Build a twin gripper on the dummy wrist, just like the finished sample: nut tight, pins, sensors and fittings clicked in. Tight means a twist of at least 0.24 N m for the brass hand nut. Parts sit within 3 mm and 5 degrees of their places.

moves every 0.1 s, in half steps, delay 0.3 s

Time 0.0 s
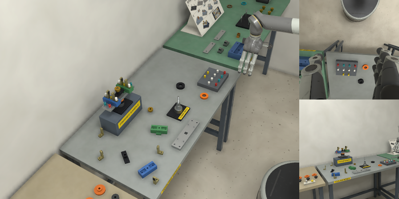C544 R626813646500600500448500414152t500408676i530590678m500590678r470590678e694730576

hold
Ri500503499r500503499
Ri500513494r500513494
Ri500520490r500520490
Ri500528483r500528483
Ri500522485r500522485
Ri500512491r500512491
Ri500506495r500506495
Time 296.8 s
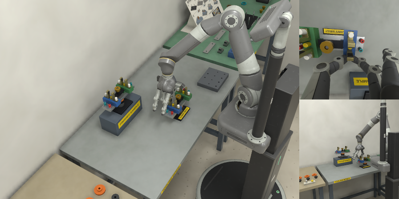C544 R503839601498600496447496415007t500485675i530605672m500514677r470595676e580707596

R500508500t500524488m500462479
R500502500t500511495m500482492
R500502500t500499500m500499500
Rt500498500m500501500
Rt500498500m500502500
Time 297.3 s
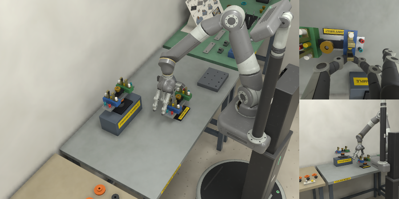C544 R503838601498600496447496415007t500484675i530605672m500515677r470595676e581707596

Rt500497500m500503500
Rt500497500m500503500
Rt500497500
Ri500508494m500502500r500512494
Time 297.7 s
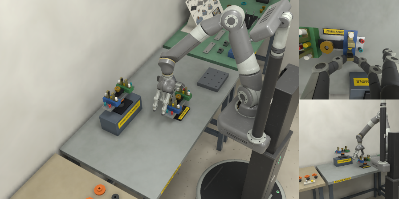C544 R503839601498600496447496415013t500481675i530605672m500518678r470595676e580707596

R500492500t500498500i500514490m500502500r500519490
R500480500t500498500i500515489r500523486
R503462499i500512491r500517488
R510444498t500498501i500507494r500508494
R518426495i500504496r500505496
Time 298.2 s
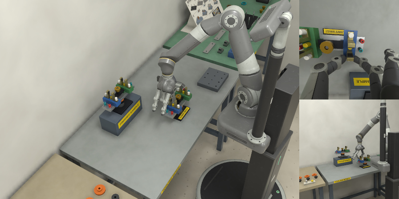C544 R503838601498600496447496415019t500479675i530611668m500520678r470605671e581707596

R526410490i500503497r500504496
R531410490i500504496
R529424489
R522450490
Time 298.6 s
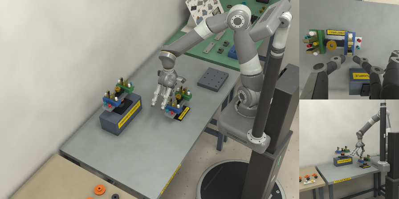C544 R505824600498600496447496415022t500476676i530621660m500521678r470621660e591700583

R516476494
R512492499
hold
hold
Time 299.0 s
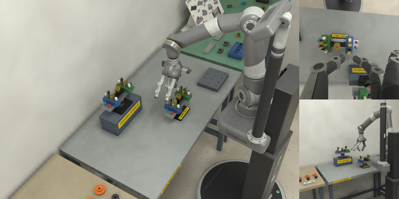C544 R511809597497600497447496415022t500476676i530621660m500521678r470624657e597697570

hold
hold
hold
hold
